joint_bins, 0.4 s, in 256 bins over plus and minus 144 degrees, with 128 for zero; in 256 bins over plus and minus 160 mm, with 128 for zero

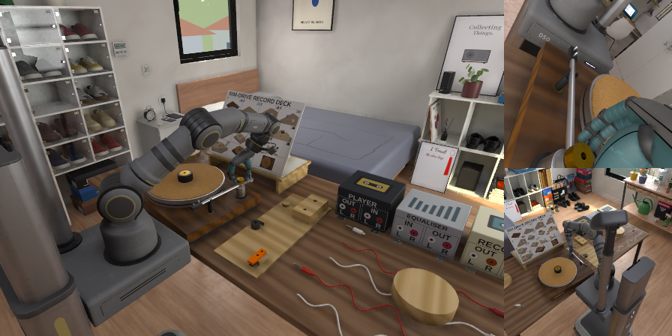R joints 28 51 36 66 -5 101 -140, 472 -16 906, -1 0 -100, -82 57 1, 29, tips 13 18 104, 18 60 105, 4 60 105. Torso joints 500. Base. Camera -203 -683 1417, 66 60 -44, 66 -75 -2

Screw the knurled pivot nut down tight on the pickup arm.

128 128 128 129 128 127 128 61 128 132 128 128 125 128 128 125 128 128 128 128 128
